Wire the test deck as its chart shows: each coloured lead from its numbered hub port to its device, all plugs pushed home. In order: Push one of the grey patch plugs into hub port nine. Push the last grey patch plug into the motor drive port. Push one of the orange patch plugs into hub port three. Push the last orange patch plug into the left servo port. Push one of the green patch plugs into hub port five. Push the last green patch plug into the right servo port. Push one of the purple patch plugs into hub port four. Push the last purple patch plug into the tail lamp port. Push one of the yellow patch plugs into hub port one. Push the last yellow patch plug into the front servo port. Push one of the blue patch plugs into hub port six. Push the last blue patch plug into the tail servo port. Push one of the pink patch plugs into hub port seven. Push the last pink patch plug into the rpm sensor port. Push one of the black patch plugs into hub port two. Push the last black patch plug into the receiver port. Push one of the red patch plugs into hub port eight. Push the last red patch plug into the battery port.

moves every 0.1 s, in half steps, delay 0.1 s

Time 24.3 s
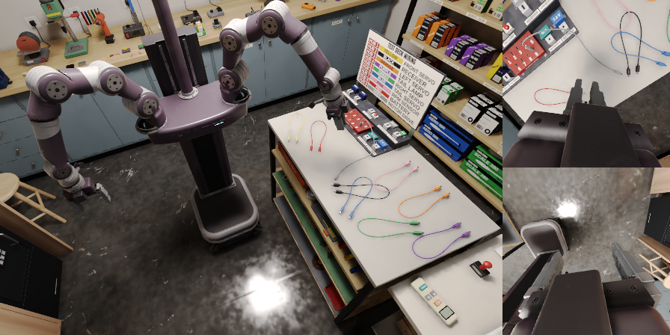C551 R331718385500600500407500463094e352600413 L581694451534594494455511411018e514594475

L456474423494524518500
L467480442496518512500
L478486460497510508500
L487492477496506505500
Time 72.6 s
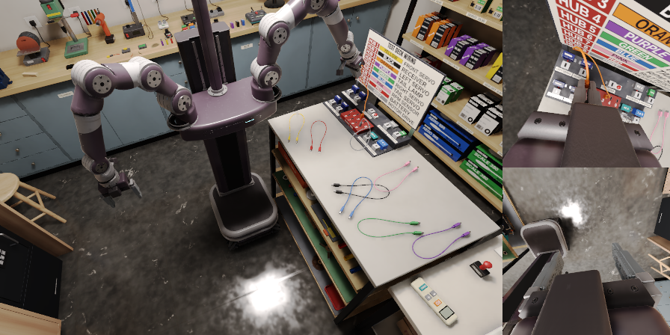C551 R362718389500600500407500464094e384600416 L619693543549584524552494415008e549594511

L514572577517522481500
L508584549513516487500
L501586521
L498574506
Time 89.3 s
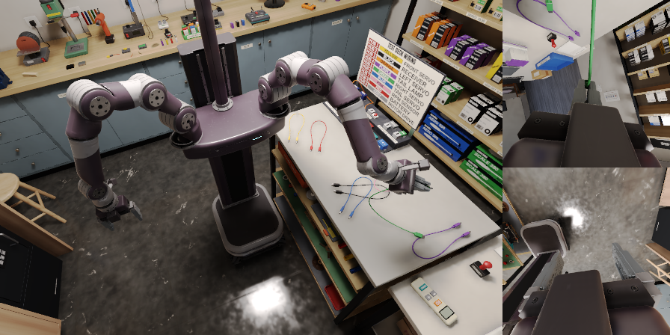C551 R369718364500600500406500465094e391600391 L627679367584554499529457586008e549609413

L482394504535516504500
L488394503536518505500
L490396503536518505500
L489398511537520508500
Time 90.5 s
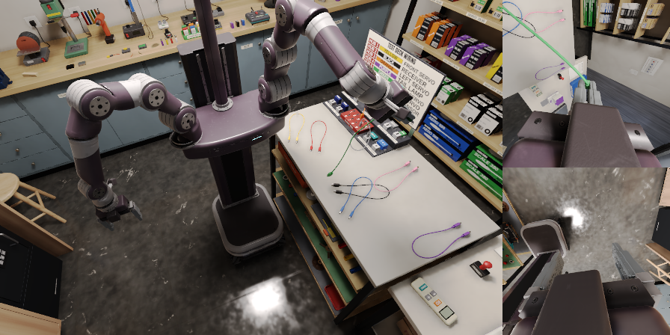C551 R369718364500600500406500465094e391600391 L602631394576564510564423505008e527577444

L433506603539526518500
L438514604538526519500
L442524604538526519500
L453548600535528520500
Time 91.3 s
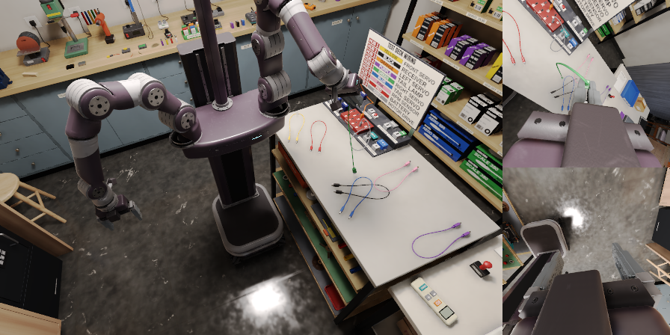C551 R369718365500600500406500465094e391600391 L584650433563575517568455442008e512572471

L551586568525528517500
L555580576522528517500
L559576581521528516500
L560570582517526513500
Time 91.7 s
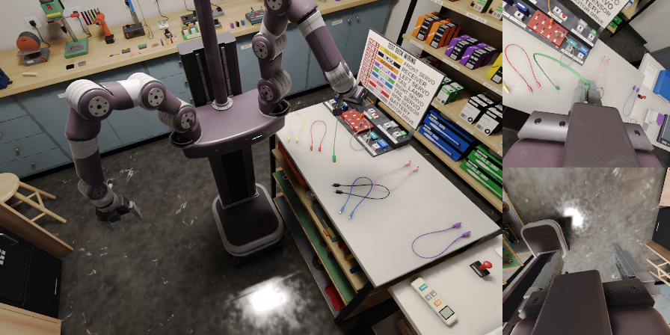C551 R369718364500600500406500465094e391600391 L595669448556581519559477423008e521573463

L560566582516524512500
L562566583516522512500
L563566582514520511500
L562568580511518509500
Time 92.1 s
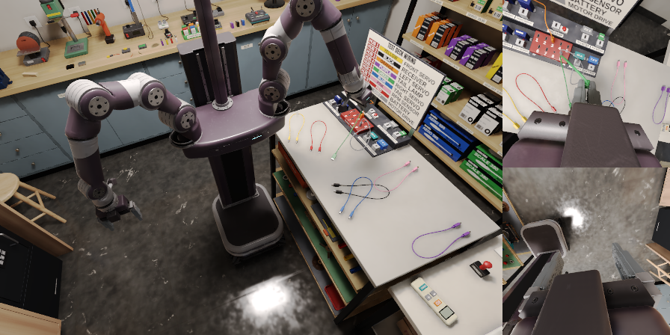C551 R369718364500600500406500465094e391600391 L608684465550584519546492412008e538578462

L562572580510516507500
L560572579508510506500
L558576575505506504500
L553584569
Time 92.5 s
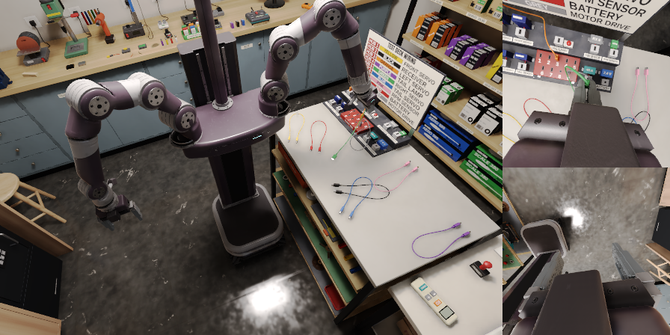C551 R369718365500600500406500465094e391600391 L621700483546586519537501407008e556590469

L546592561
L536590548
L526582535
L517566523
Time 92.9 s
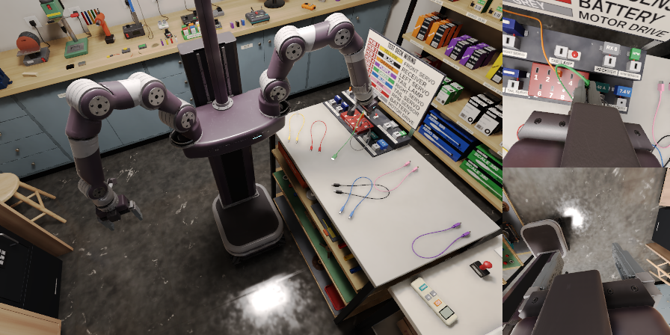C551 R369717365500600500406500465094e391600391 L630719495546587519537501407008e567608476

L510544513500500497500
L504524505
L502508501
hold
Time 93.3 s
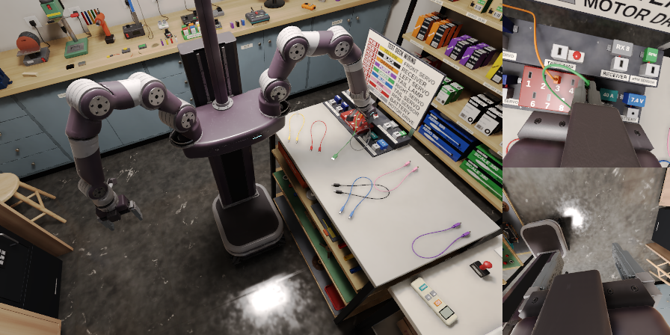C551 R369718365500600500406500465094e391600391 L632728498547586519537501407008e569620479

hold
hold
hold
hold
hold
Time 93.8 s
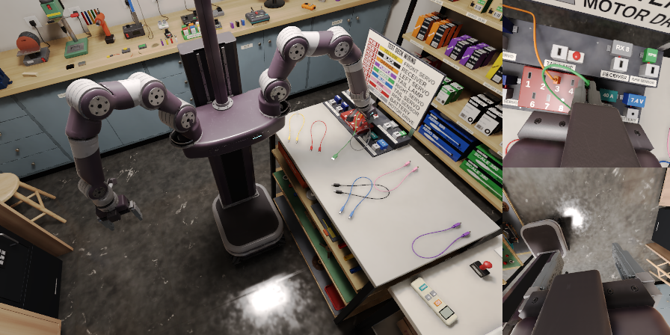C551 R369718365500600500406500465094e391600391 L632728498547586519537501407008e569620479

L498500499
L498506496
L498512493498502499500
L498516496
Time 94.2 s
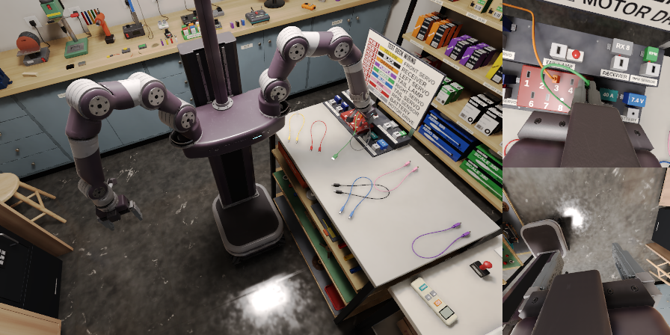C551 R369718365500600500406500465094e391600391 L632729497547586519536501407008e569621478

L498518499
L500520500
L498520499
L498520499
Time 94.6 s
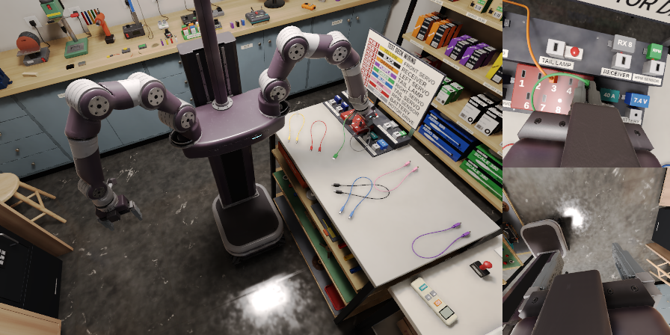C551 R369718365500600500406500465094e391600391 L632732497548585519536500407008e569624478

L498518499499500502500
hold
L498518499
L500516500
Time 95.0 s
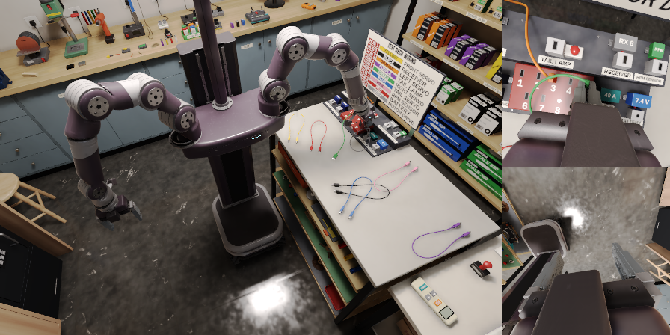C551 R369718364500600500406500465094e391600391 L632733497549585519536501407008e568626478

L498516499
L498518499
hold
L498520499
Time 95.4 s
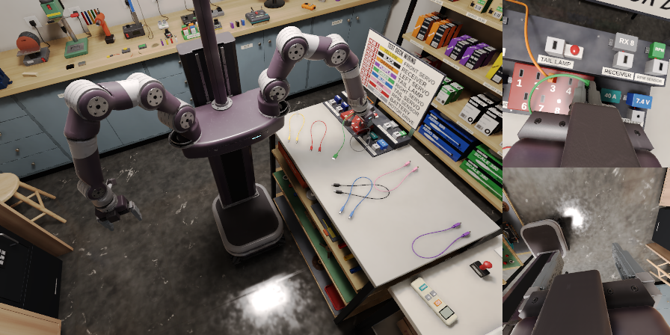C551 R369718364500600500406500465094e391600391 L632733497549585520536501407008e568626478

L498522499
hold
hold
hold
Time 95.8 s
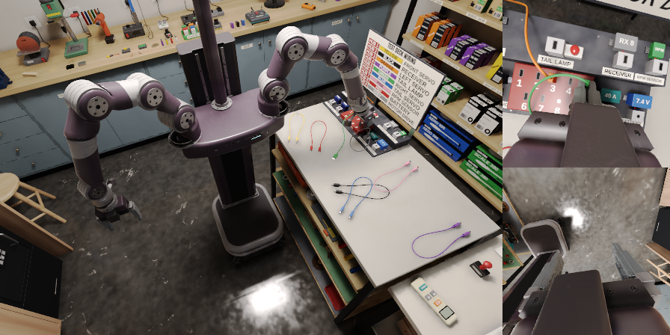C551 R368718364500600500406500465094e391600391 L632733497549585520536500407008e568627478

L500512500
L500498500
L500496500
hold
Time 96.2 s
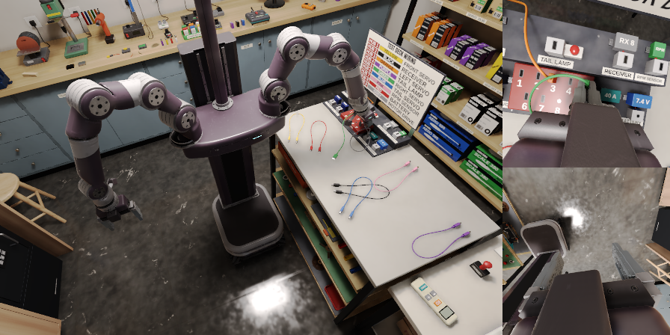C551 R369718365500600500406500465094e391600391 L632733497548586519536500407008e568625478

L500498500
hold
hold
L500498500500500500510
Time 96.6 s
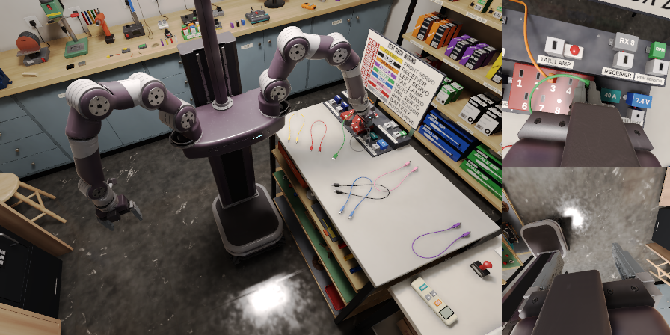C551 R369717365500600500406500465094e391600391 L632733497548586519536500407008e569625478

L500498500500500500508
hold
hold
hold
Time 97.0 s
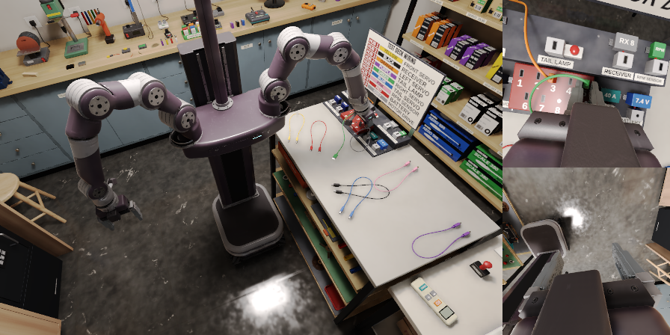C551 R369718365500600500406500465094e391600391 L632733497548586519536500407016e569625478

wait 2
L494486498
L485466493
L475440490
L463418486
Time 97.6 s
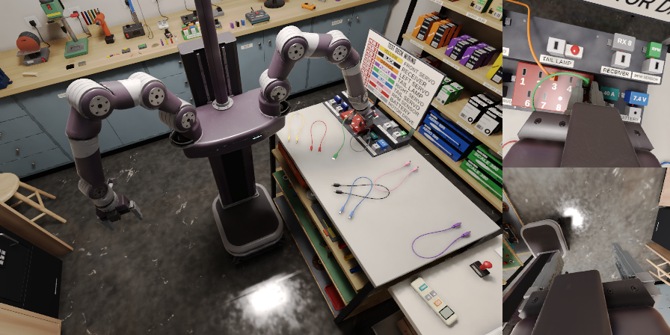C551 R369717365500600500406500465094e391600391 L630730496548586519536500407016e567622478

L451412478497504500500
L442416468492510504500
L432428460489518511500
L427442454485526516500
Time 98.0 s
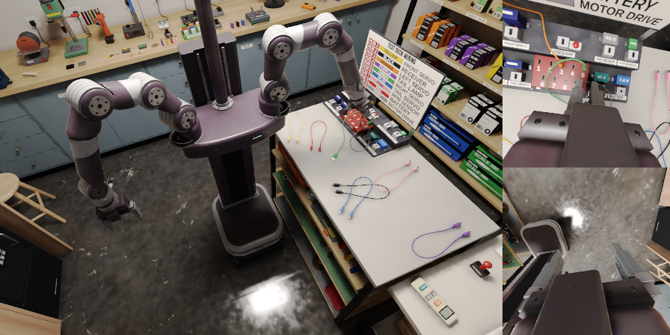C551 R369718365500600500406500465094e391600391 L622714492548586516534499406016e555605475

L425452447483532522500
L426458445486534527500
L426462445491534531500
L426468445496532535500
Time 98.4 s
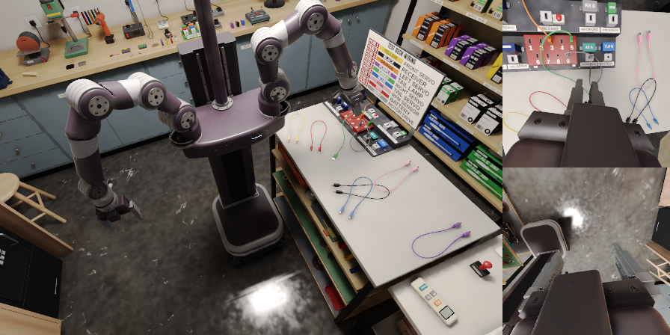C551 R369718365500600500406500465094e391600391 L604701480537593497512492401016e543592473

L424468444503528535500
L423466443509526535500
L425468447511522529500
L433470453511516521500
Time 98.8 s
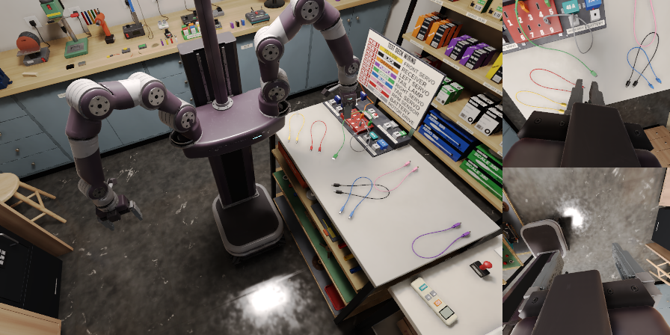C551 R369718365500600500406500465094e391600391 L589693467513599493493494400016e538583469

L447476464509510515500
L463484476505506509500
L480492487502502507500
hold
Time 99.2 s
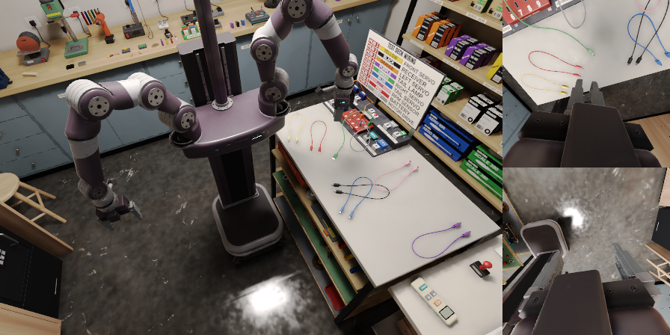C551 R369718364500600500406500465094e391600391 L577689459502600500485500401016e531580466

hold
hold
hold
B498500500
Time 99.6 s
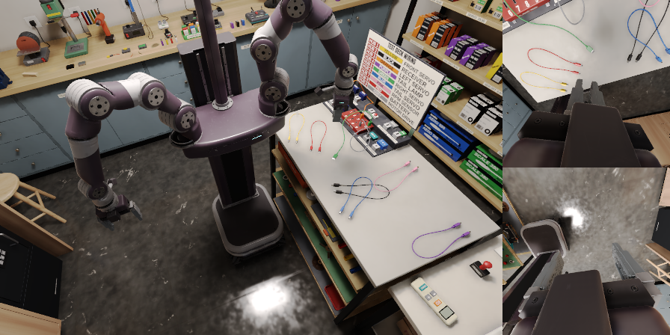C551 R369718364500600500406500465094e391600391 L576688458500600500485500401016e531579465

B489501500
B474502500
B460503500
B453503499
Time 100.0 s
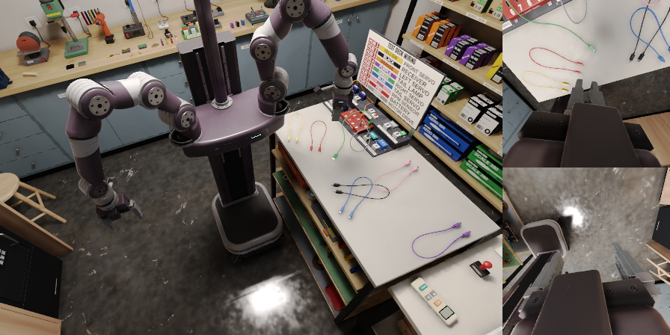C551 R368718368500600500406500465094e389600396 L575688461500600501485501401016e529579470

B454503499
B464503500
B480502500
hold
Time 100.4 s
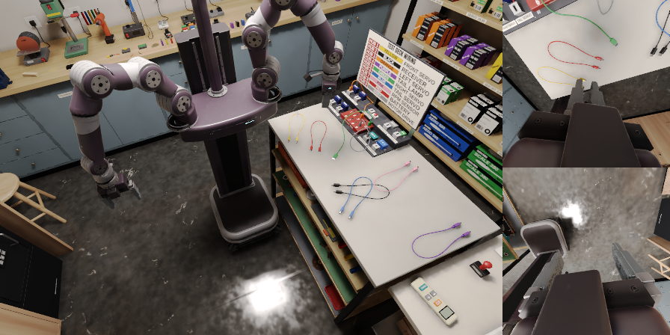C551 R361717389500600499406500465094e384600414 L568688483500600499485499401016e524579488

hold
hold
hold
hold
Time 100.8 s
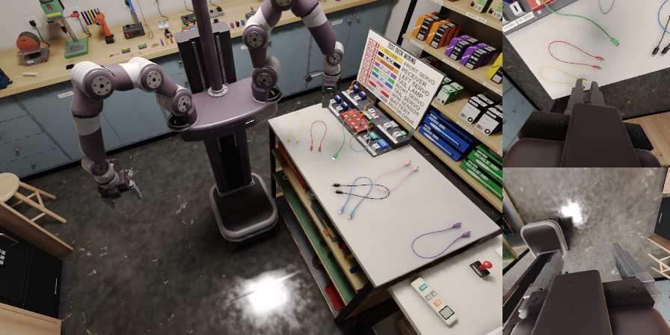C551 R362718388500600500406500465094e384600415 L569688481500600500484500401016e524579489

hold
hold
hold
L507506488506512499530
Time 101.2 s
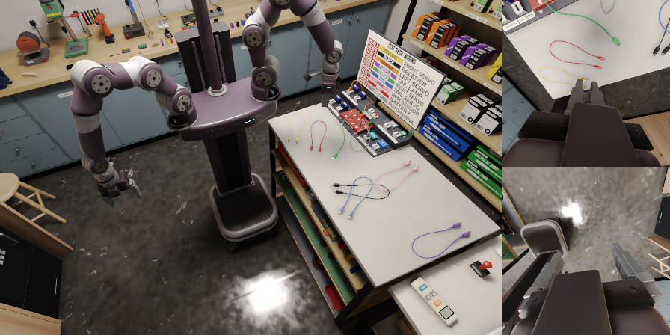C551 R361718389500600500406500465094e384600415 L569688482500600500485500401016e524579489

L512514481512528497500e526502482
L517518475517546498500e532506472
L518520471520560497500e530510468
L518520471517568498500
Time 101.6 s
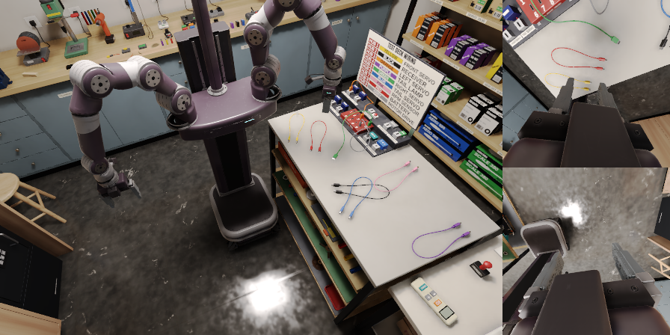C551 R361718389500600500406500465094e383599415 L571691479502600508466508406046e528580486

L515518474513570500500
L513516477510570500500
L513514480508570499500
L512512481504570498500
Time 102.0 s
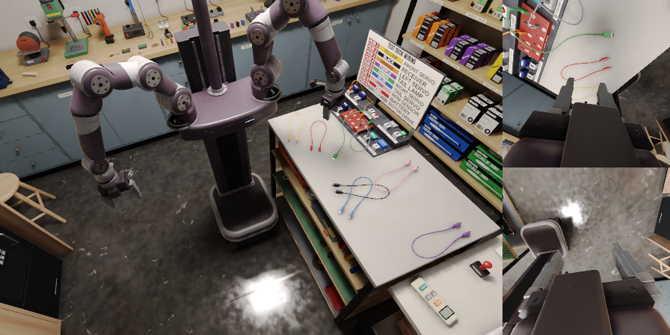C551 R362718389500600500406500465094e383600415 L575695472509598517424518437046e533583480

L511512483500570497500
L509510485498570493500
L509510485495568491500
L509510485491568488500
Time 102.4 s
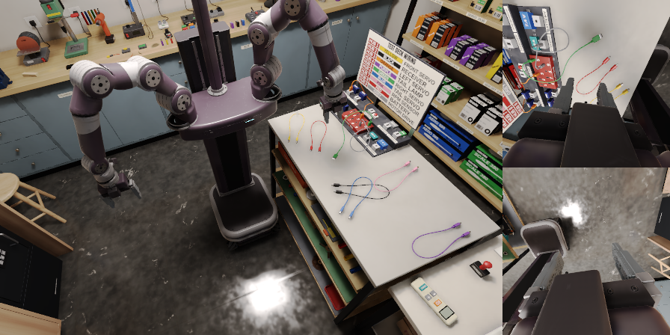C551 R362718389500600500406500465094e383600415 L577698468519597511403521485046e533583478

L510510487491568488500
L509510489491568485500
L508510486489568481500
L507508488486566479500
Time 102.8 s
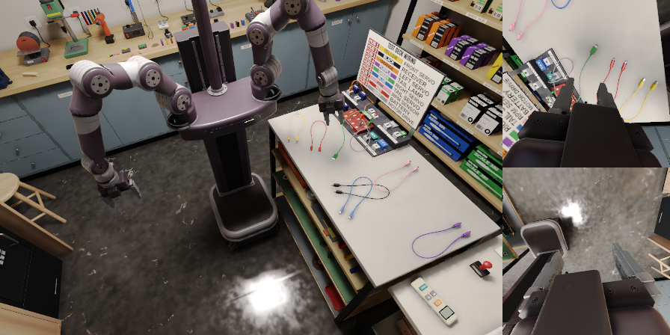C551 R362718389500600500406500465094e383600415 L579700465530595494410530533046e533584481

L507508488487566477500e502520524
L506508489487564475500e517518521
L509510489488562473500e530522520
L510510490488562470500
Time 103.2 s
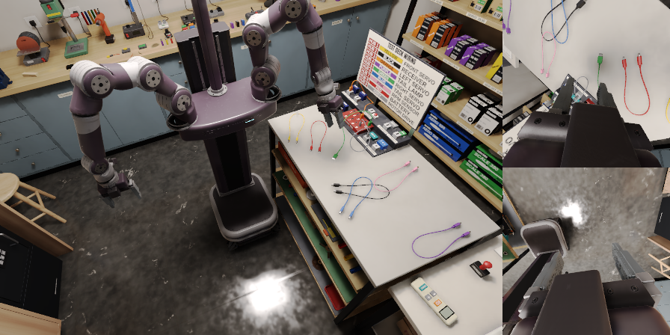C551 R361718389500600500406500465094e384600415 L580702462536588469443547567046e534588486

L507510490486560469500
L505510491487560467500
L505512491488558466500
L507512490488560463500
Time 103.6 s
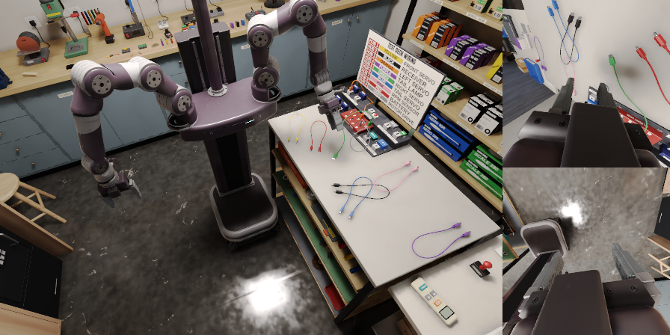C551 R362718389500600500406500465094e384600415 L582705459535576446490561579046e541595491

L506514492488558463500
L503514492488558463500
L503516492489558461500
L503516492491556460500
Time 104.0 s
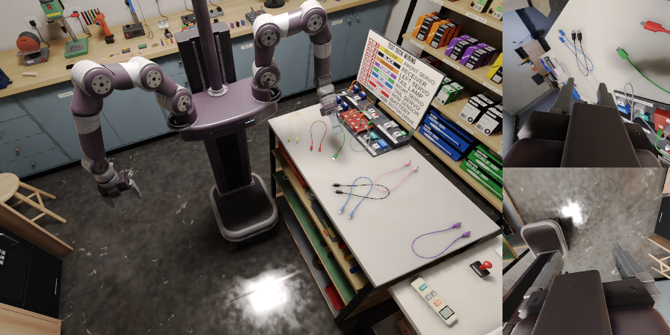C551 R362718389500600500406500465094e384600415 L583708457525563427541562567046e550606498

L502518494491556460500
L502518494492558458500
L504520495493558460500
L504522495495558461500
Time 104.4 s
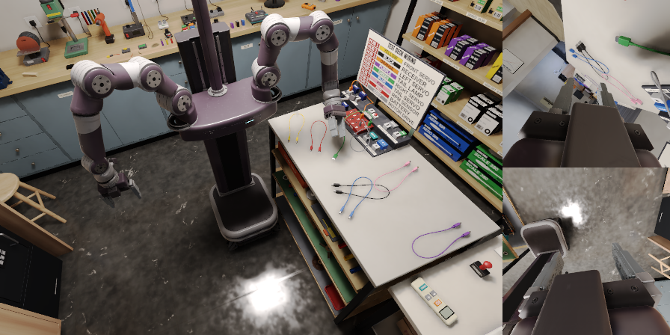C551 R362718389500600500406500465094e384600415 L583712456508553416581545536046e558616501

L501526496495558461500
L500530497495560464500
L498532499498560466500
L498538499499562472500
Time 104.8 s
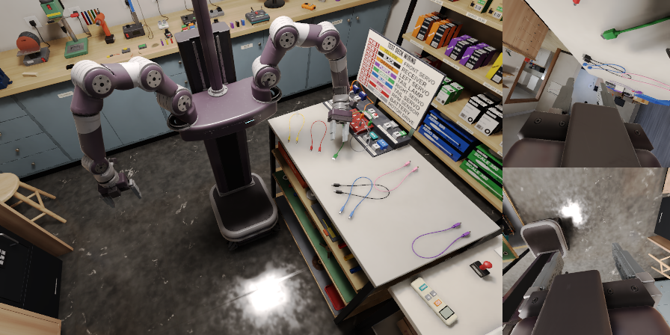C551 R362718389500600500406500465094e384600415 L584718455484552416598519494046e565626500

L498544499498562476500
L500550500499554482500
L499554502500544490500
L497548500501526496500
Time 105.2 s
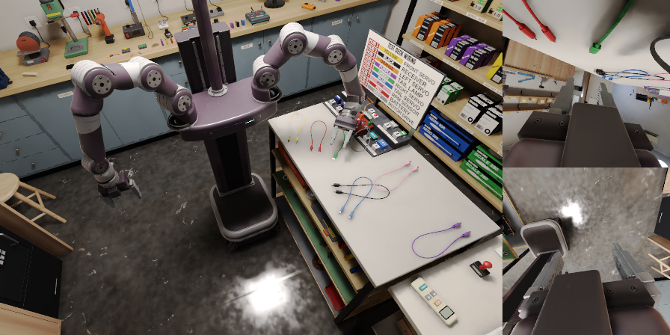C551 R362718389500600500406500465094e384600415 L584727455458556429587502451046e572637494

L497536500
L499518502
hold
hold
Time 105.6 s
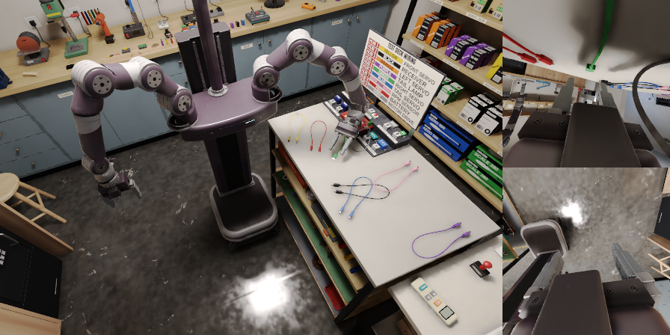C551 R362718389500600500406500465094e384600415 L584735455451557434581501441046e575645492

hold
L500498500500500500485
L502502501498500499500
L506506502
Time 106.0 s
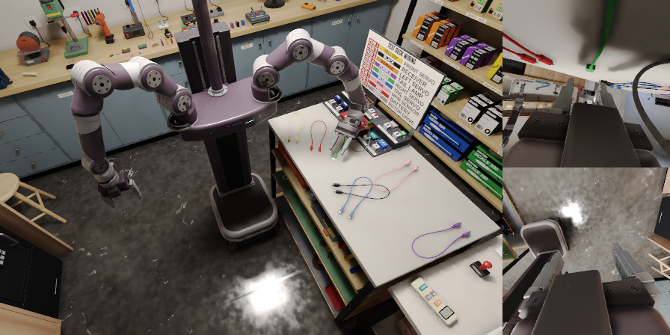C551 R362718389500600500406500465094e384600415 L584735455452558434581501441032e574645492

L506508502
L502508501500498500500
L499510502
L499510502
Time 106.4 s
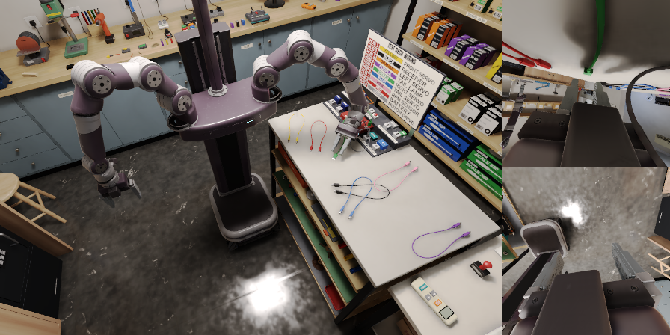C551 R362718389500600500406500465094e384600415 L585737455452557434581500441031e575647493

L500510500
L499510502
L499510502
L499510502
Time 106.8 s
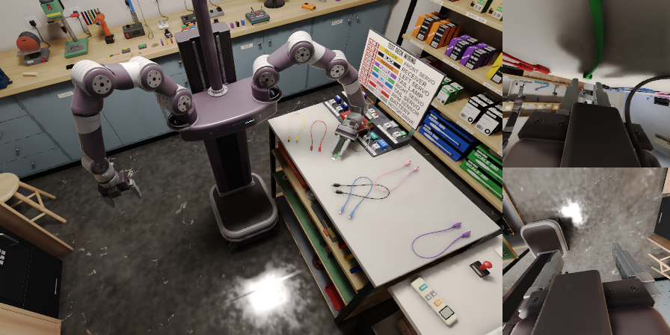C551 R362718389500600500406500465094e384600415 L585740455452557433581500442031e575649493

L500510500
L500510500
L499510502
L499498502
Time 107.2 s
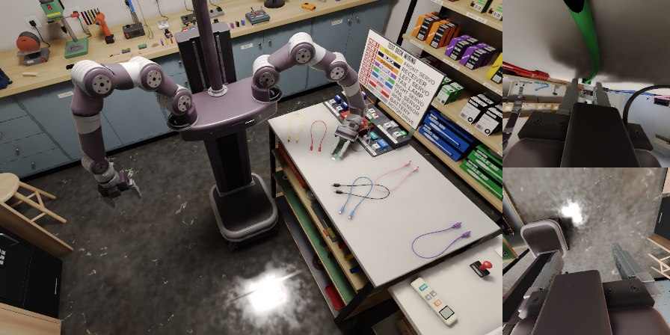C551 R362718389500600500406500465094e384600415 L585742455452557433581500442031e575652493

hold
hold
hold
hold
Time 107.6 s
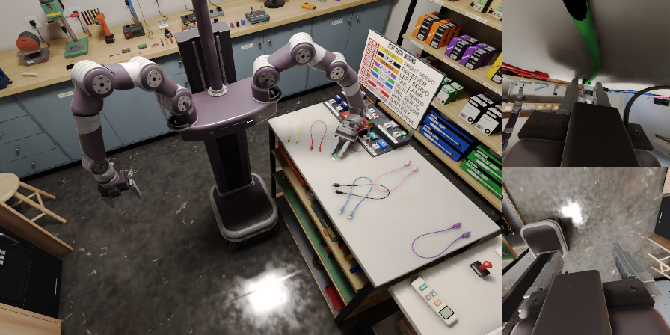C551 R362718389500600500406500465094e384600415 L585742455452557433581500442031e575652493

hold
L500500500500500500469
hold
L497498500
hold
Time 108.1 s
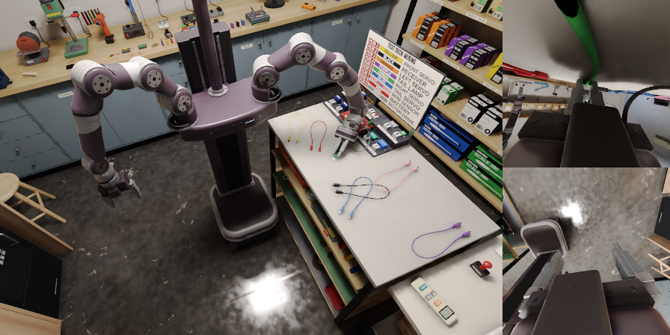C551 R362718389500600500406500465094e384600415 L585742455452557433581500442015e576652493

hold
hold
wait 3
L500484500
L500458500
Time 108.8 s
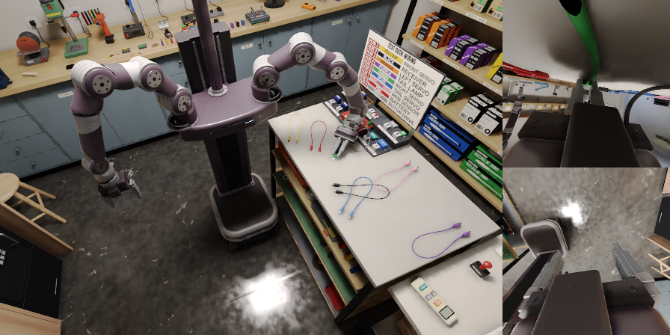C551 R362718389500600500406500465094e384600415 L585742455452557433581500442015e575651493

L499428502507490508500
L499404502517476518500
L500394503523466526500
L502396507525460530500
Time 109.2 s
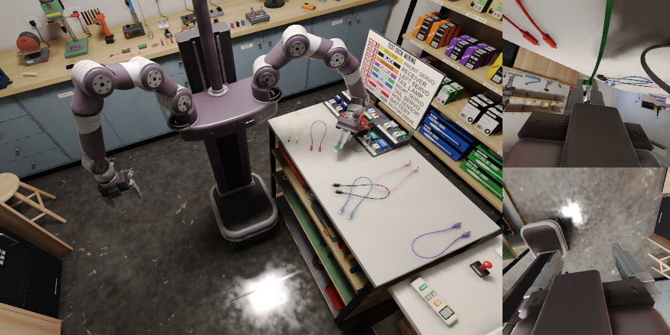C551 R362718389500600500406500465094e384600415 L585725455456560432588511453015e573638493

L503406512524458534500
L507416518526456535500
L511424529528452536500
L515432539525450537500
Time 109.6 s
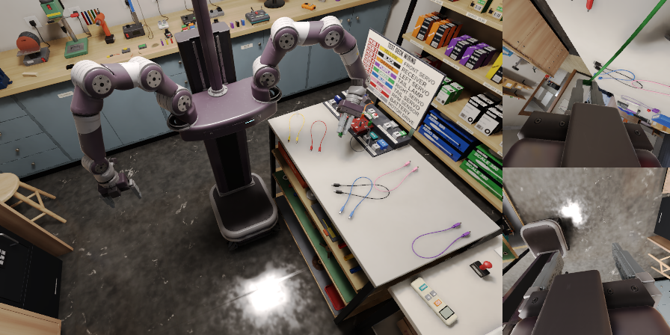C551 R362718389500600500406500465094e384600415 L586706458465563431592538488015e566618495

L519446547523450536500
L521458554523448536500
L522468557522448537500
L523474558521448539500
